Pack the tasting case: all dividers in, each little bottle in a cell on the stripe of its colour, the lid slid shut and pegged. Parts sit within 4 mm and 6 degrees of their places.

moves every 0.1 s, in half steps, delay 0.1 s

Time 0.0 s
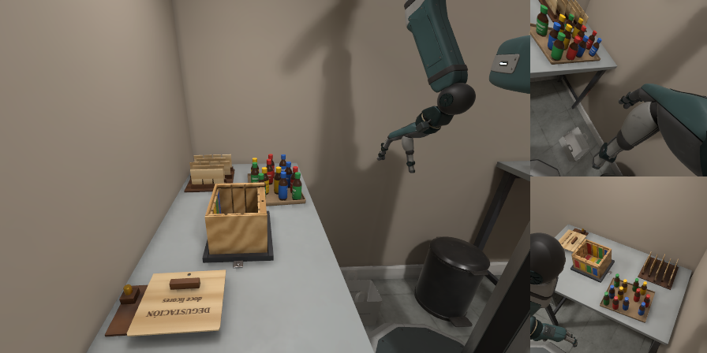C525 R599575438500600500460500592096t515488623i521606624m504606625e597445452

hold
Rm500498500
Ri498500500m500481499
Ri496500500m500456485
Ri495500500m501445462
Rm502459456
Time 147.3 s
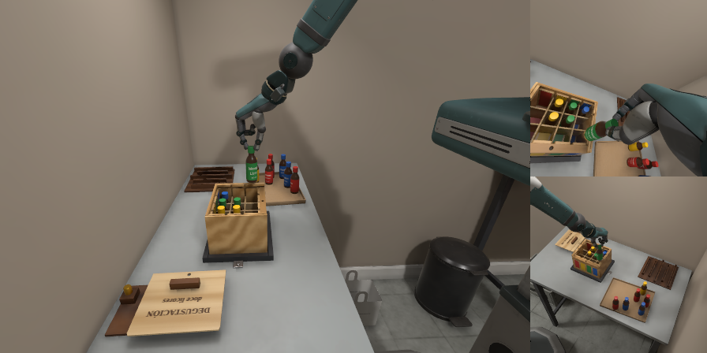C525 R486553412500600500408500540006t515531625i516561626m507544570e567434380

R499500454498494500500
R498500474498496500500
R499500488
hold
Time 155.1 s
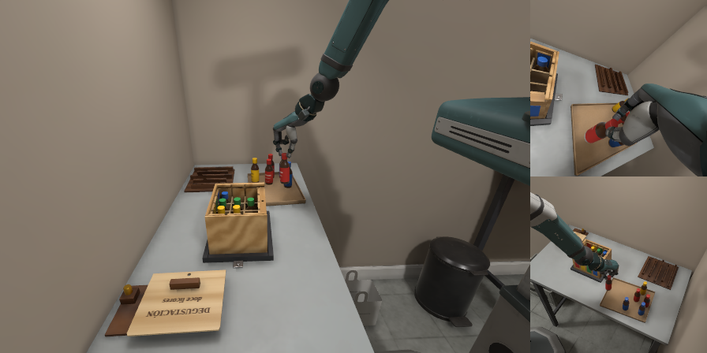C525 R509566441500600500421500561007t515530624i516560626m507544569e572441398

R437432412500478500500
R436442408500478500500
R434454404498478500500
R432472402498478500500
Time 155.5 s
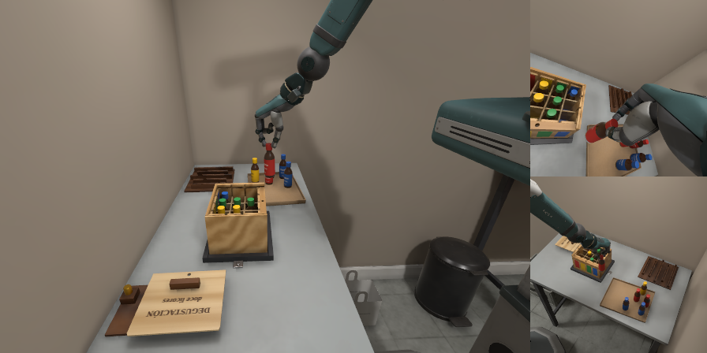C525 R497553423500600501412500548007t515530624i516560626m507544569e572433386

R428488399498478500500
R428502397500478500500
R430508398500478502500
R434512402500480502500
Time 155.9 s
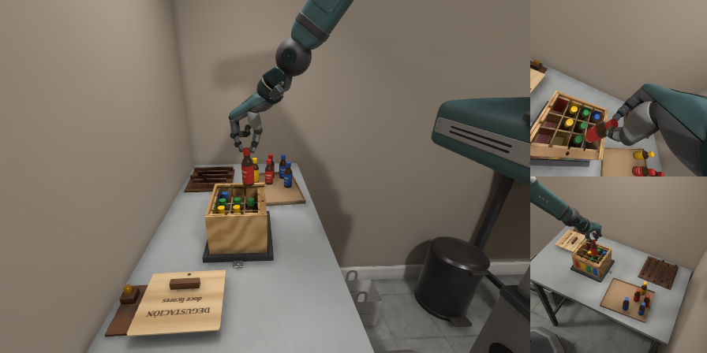C525 R484551405500600500406500535007t515530624i516560626m507544569e567433377

R441510412500482500500
R452508429500486500500
R463504444500490502500t502504499m500500499
R476502462500494502500
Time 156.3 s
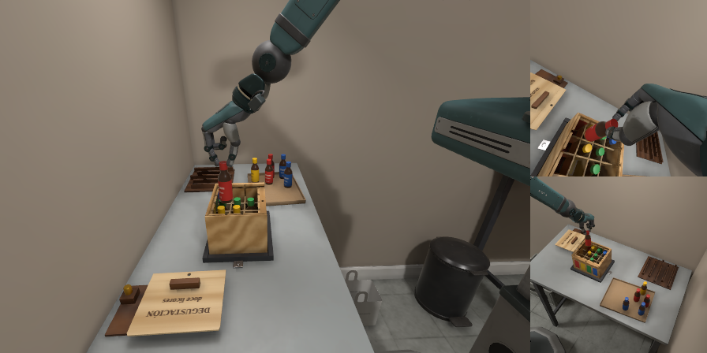C525 R470554386500600500402500522007t515530624i516560626m507544569e561438370

R487500479500496500500
R495500492
hold
R502498498
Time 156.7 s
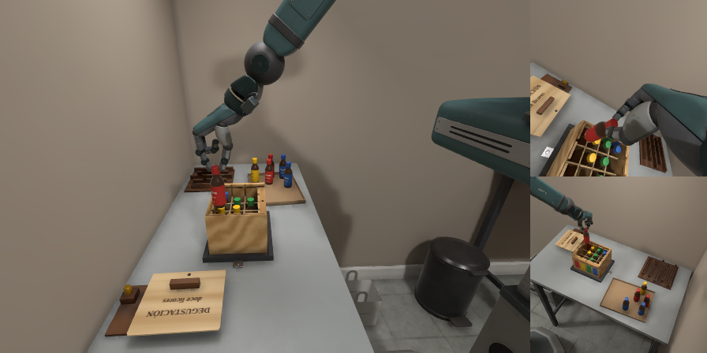C525 R468554382500600500402500519007t516530624i516560626m507544568e559440368

hold
hold
hold
hold
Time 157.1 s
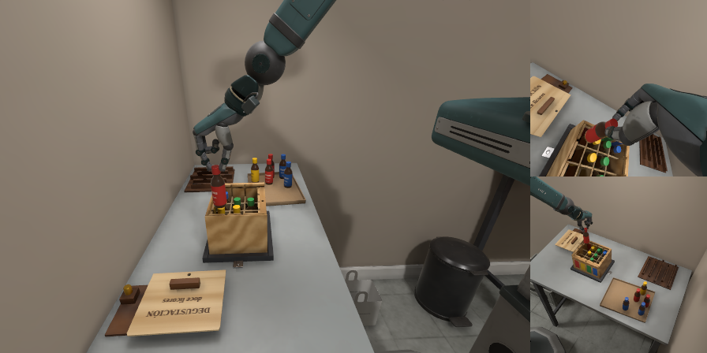C525 R468554382500600500402500519007t516530624i516560626m507544568e559439368

R496500500
R494504502
R496516502
R498528500
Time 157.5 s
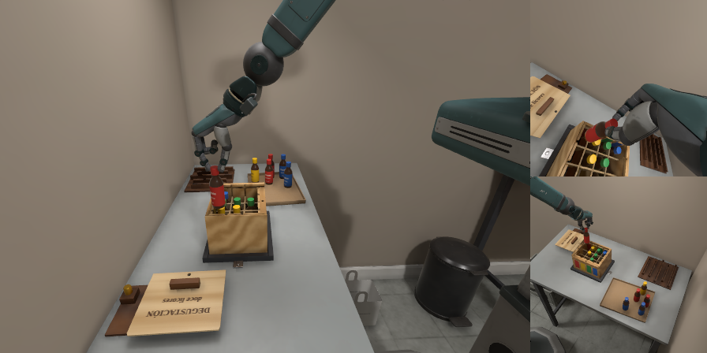C525 R467554382500600500402500519007t516530624i516560626m507544568e558440368

R498540498t499504499
R498550494
R500554496
R500550498498502502500
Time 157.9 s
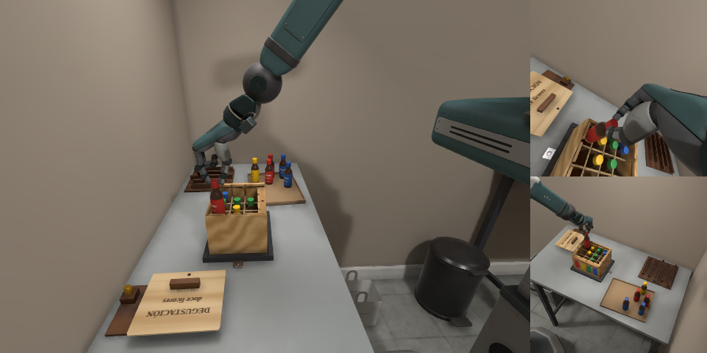C525 R467562381500600500402500519007t516530624i516560626m507544568e555445368

R502536502492514503500
R506524504482526507500
R510522507473540510500
R511526509467548514500
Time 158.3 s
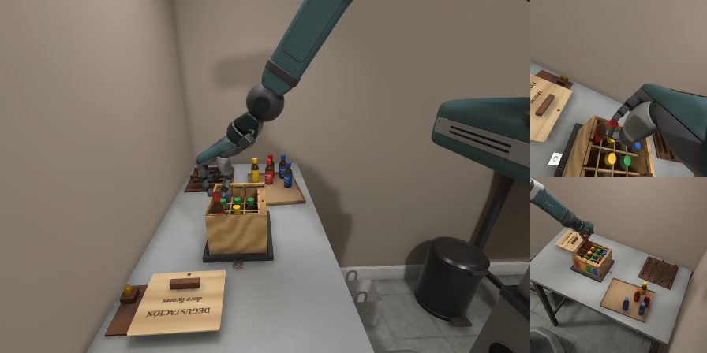C525 R467571381496600491405499532007t515530624i516560626m507544568e552451369

R509530509465550518500
R509532509465548522500
R511538509468544524500
R512542507472536524500
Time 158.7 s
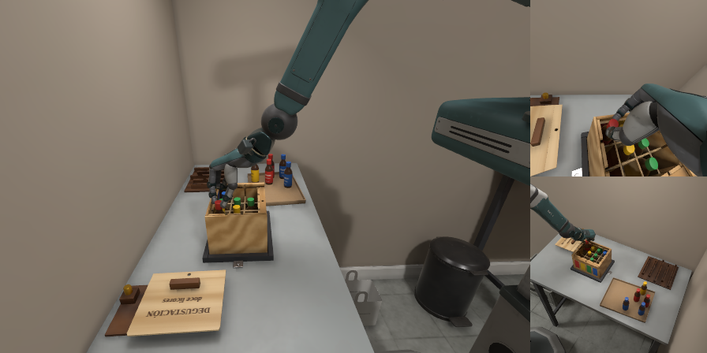C525 R468578382476593471423500563007t515530624i516560626m507544568e550454372

R508538504483522515500
R502532502t501503499i500497499
R500522500t500501500i500499500
R500512500t500499500i500501500
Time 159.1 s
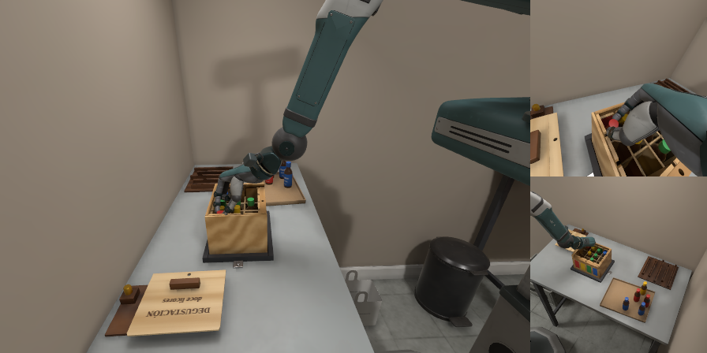C525 R469585383464587466432500573007t515530624i516560626m507544568e548461373

Rt500497500i500503500
Rt500496500i500503500
R502500500
hold
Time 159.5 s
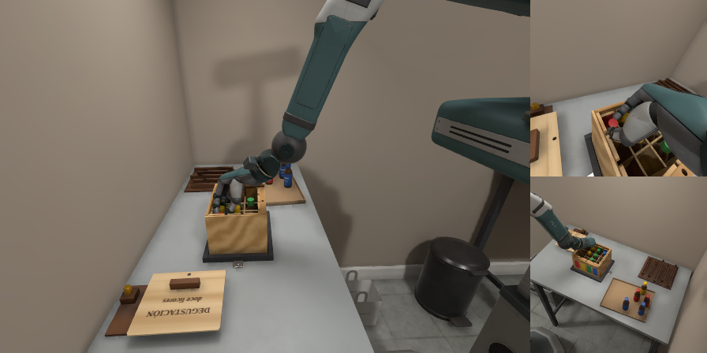C525 R469586383464587466432500573009t515530624i516563626m507544568e547463373

Rt501496501
R502496500t501495501
R502476500t501494501
R504456504t502493501i500502500
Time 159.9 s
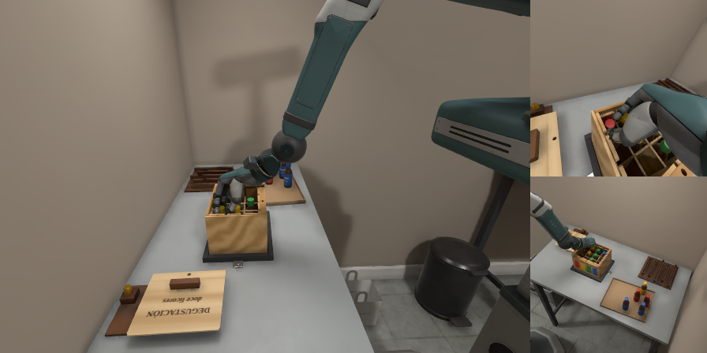C525 R469586383464587466432500573011t514529624i516564626m507544568e547463373

R510462529504500498500t502493500
R521480557508502495500
R529488586512502493500t500502500i499503500m500500502
R534488602515502491500t499504500m500499503
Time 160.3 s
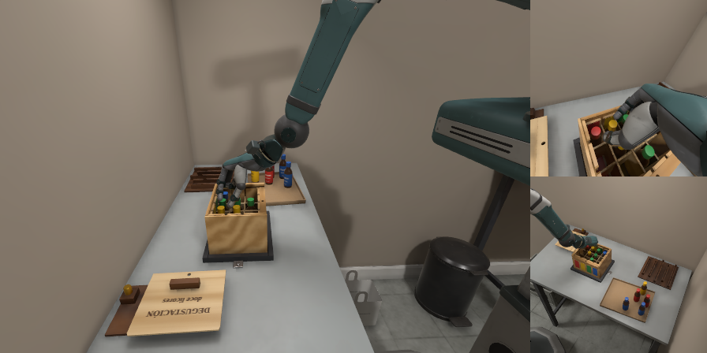C525 R471579391465589470432499573019t516521624i516566626m507544568e550457375

R537488611515502489500t499505500m500499504
R539488613515502487500m500499503
R539490615513502487500m499500502
R537490614513502487500i500499500m499500502
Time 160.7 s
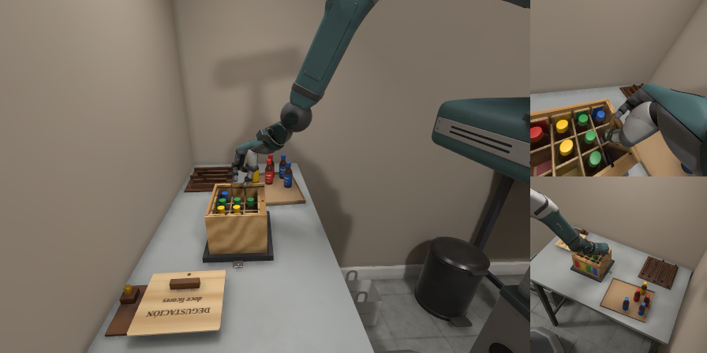C525 R479577414473594480433496574015t515526624i515568626m507543572e555454386

R537494614513502487500
R539498615513500487500
R539504617513500487500m500501501
R539508617511500485500
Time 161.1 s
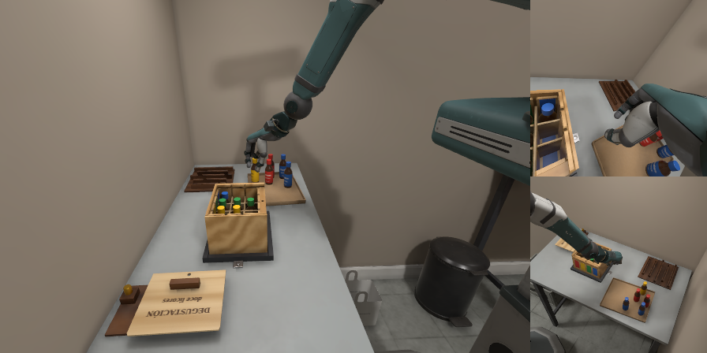C525 R487576438482598489433496574014t515526624i515568626m506543574e560454396

R541510615511498485500
R539510615511498487500
R539510611509498487500
R536508604507498486500
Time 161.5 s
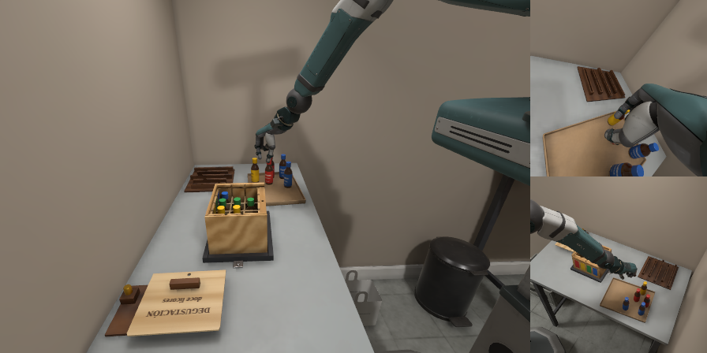C525 R495578462492600496432498573014t515526624i515568626m506544574e565460406

R527506582507498490500
R521504555504498494500
R512502531502498496500
R505500514
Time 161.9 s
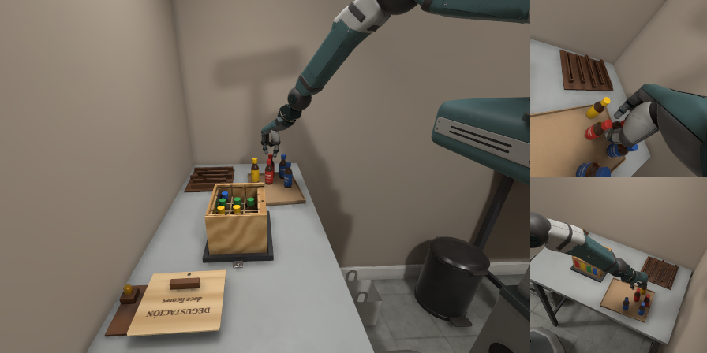C525 R500580477499600499431500572014t515526624i515568626m506544574e568466413

hold
R502500502
hold
hold
R502500500500500500500
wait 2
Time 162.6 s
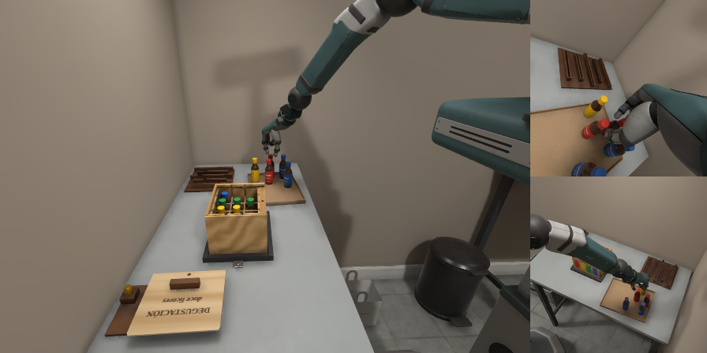C525 R501580478500600500431500572014t515526624i515568626m506544574e569467414

hold
R490516499500498500500
R484530499
R488532499
R494524500t500505500i500493500
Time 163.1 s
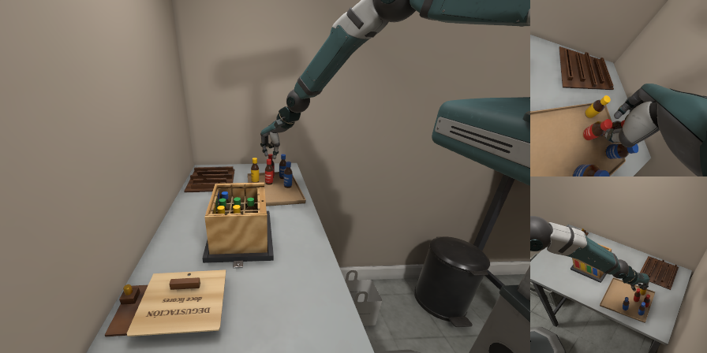C525 R499583478500600500430500572014t515526624i515568626m506544574e568471414

R500516500
R500510500t500505500i501492499
R500504500t500504500i501492499
Rt500502499i500496499
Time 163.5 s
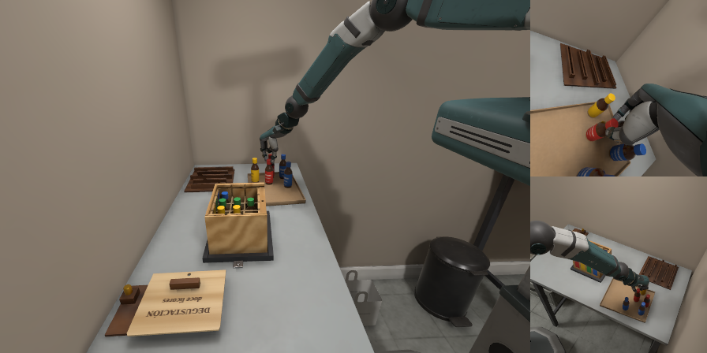C525 R499587478500600500430500571008t515530624i515562626m506544575e567474414

Rt500504499i500495499m500500497
hold
R500500500m500500497
R500484500m500500497
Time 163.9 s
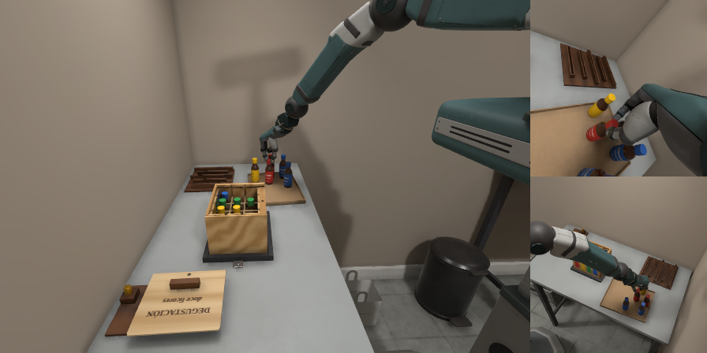C525 R499587478500600500430500571007t515530625i516560626m506544572e567474414

R500470498
R498474492500498500500
R497486482
R492480467500494500500i501497499m500500498
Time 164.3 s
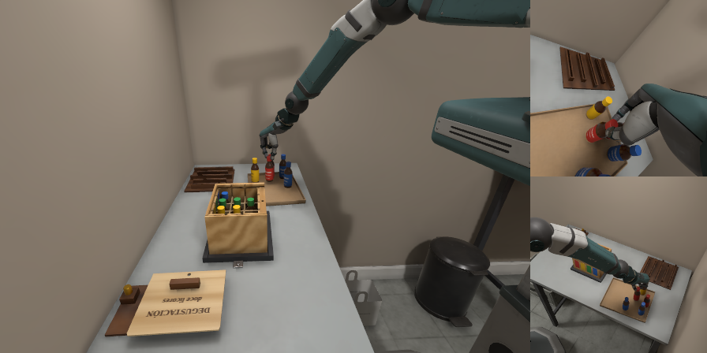C525 R499583478500600500430500571007t515530625i516560626m506544570e567471414

R487464449500492500500
R484446429500490500500
R481436413500488500500
R478432402500486500500
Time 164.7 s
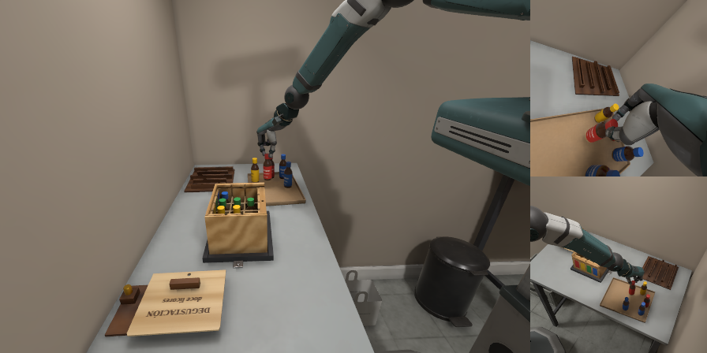C525 R496576468500600500426500567007t515530625i516560626m506544568e566461409

R476432396500484500500
R475432392500482500500
R475434390498482498500
R475444386498482498500t501505499
